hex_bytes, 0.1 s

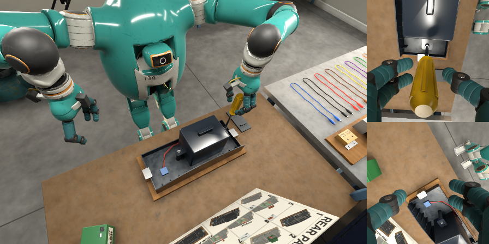R -235 433 259, 0 100 0, 4 0 100, 55, tips 0 -37 146, 12 35 147, -12 35 147. L 205 473 395, 1 100 0, -49 1 87, 38, tips 0 28 145, 12 -27 146, -12 -27 146. Base. Camera 742, 5 83 55, 100 -6 0

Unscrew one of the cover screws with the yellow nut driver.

8008008008008008008F18008008008008008008008008008018047FA7F47FD88FB32800800800800800800800800800800800800
